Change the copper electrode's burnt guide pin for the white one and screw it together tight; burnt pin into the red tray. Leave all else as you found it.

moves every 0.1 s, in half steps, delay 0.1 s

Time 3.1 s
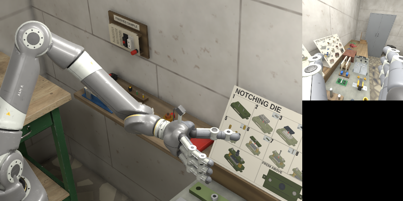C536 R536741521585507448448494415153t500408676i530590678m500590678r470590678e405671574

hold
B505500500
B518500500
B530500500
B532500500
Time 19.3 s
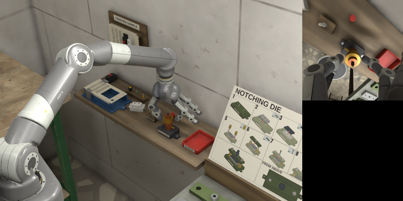C536 R498817666500600500591500458050t500463676i530624657m500536678r470622659e422714612

R499500501500604500500
R500500500500604500500e477526520
R500500500500606500500
R500502500500606500500
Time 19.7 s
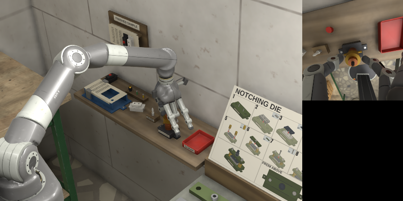C536 R498817666500600500532500405050t500463676i530624657m500536678r470622659e418719616

R500500500500604500500
R500500500500604500500
R499500499500606500500
R500500500500606500500
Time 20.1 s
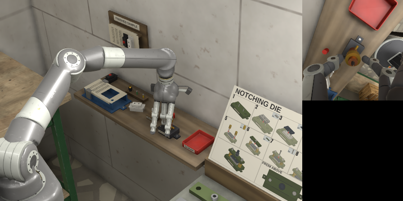C536 R498817666500600500463500407050t500463676i530624657m500536678r470622659e415723618

R501500499500604500500
R501500499500604500500e487536513
R500500500499594501500t500506500m500494500
R499500501499572501500
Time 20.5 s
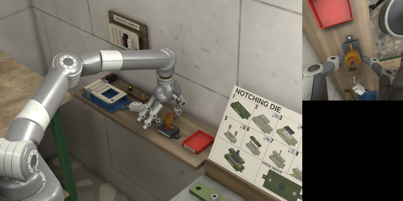C536 R498817666500600500407500463050t500463676i530624657m500536678r470622659e412729621

R500500500500546500500t500506500m500494500
Rt500504499m500495499r500502498
Rt500511497i500495504m500483495r500499500
Rt500518494i500493506m500473490r500496503
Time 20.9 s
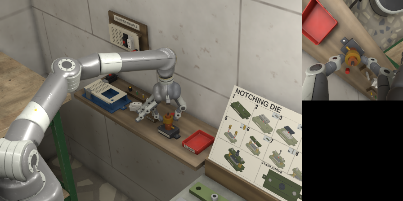C536 R498817666500600500400500500039t500468676i530624657m500530678r470622660e411733622

R501500499500500500500t500518494i500492506m500473490r500493505
Ri500492506m500475491r500494504
Rt500515495i500492506m500477492r500496503
Rt500515496i500492505
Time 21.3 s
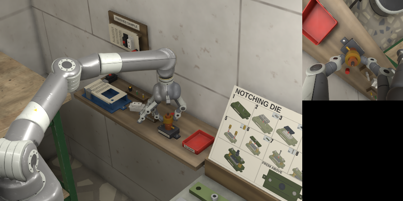C536 R498817666500600500400500500036t500470675i530615665m500529678r470608670e411733622

Rt500514496i500492505m500478493r500501499
Ri500492505
R500500497i500492505m500479493
Ri500492504
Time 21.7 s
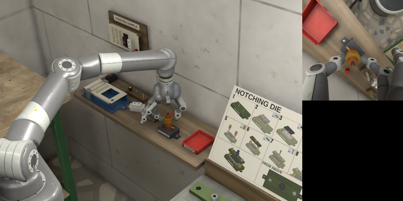C536 R498817666500600500400500500036t500470676i530606670m500529678r470605672e411733622

Rt500513496i500492504
Ri500494503
R501500499500496500500i500496502
R501500499500478500500
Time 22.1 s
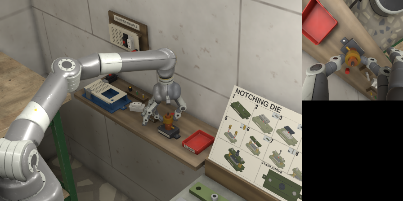C536 R498817666500600500400500499036t500470676i530596676m500529678r470603673e411732622

R500500497500452500500
R501500499500424500500
R501500499500404500500
R501500499501396499500
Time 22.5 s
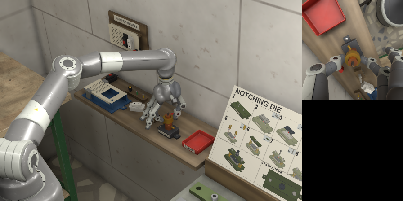C536 R498817666499600500406499465036t500470675i530595676m500529678r470603673e413729621

R501500499501394499500e509474492
R501500499499394499500
R501500499499394499500
R501500499500392500500
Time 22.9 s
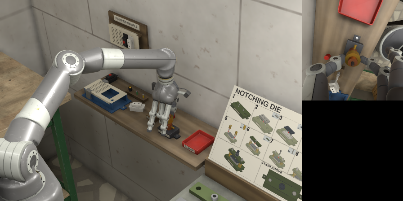C536 R498817666500600500470500405036t500470675i530595676m500529678r470603673e416722618

R501500499501392501500
R501500499500394500500
R501500499500394500500e516480487
R501500499500394500500
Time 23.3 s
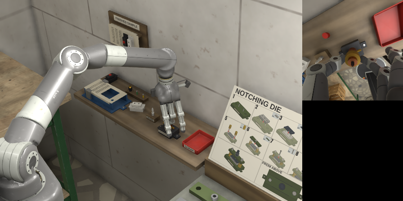C536 R498817666500600500549500413036t500470675i530595676m500528678r470603673e420716615

R501500499500394500500t500515496m500479493
R501500499501394501500
R501500499501394501500
R501500499500392500500
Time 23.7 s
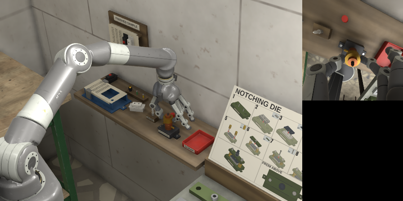C536 R498817666500600500597500476035t500470676i530595676m500528677r470603673e424712610

R500500500500392500500e519490485
R501500499500394500500
R500500500500394500500
R500500500500394500500
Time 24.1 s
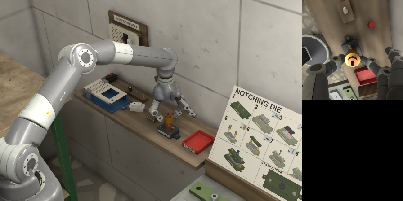C536 R498817666500600500583500555035t500470676i530595676m500528678r470603673e429709607

R501500499500394500500t500513496m500480494r500505497
R500500500500394500500
R500500500499394501500
R501500499499394501500
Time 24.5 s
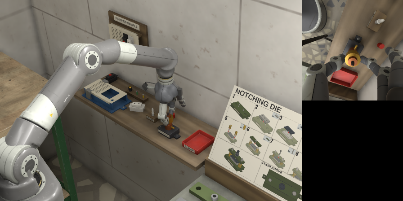C536 R498817666500600500517500599036t500470676i530595676m500528678r470607671e434707602

R501500499500394500500e517496486
R501500499500394500500
R501500499500394500500
R501500499500394500500
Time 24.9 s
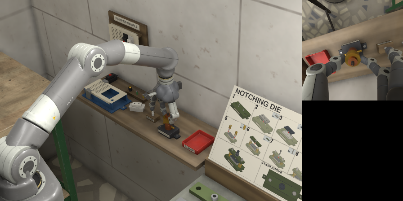C536 R498817666500600500439500579036t500470676i530595676m500529678r470608670e439706598

R499500499500394500500m500481494
R500500497500394500500
R501500499500398500500t500509497m500486496
R501500499500416500500t500503499m500495499
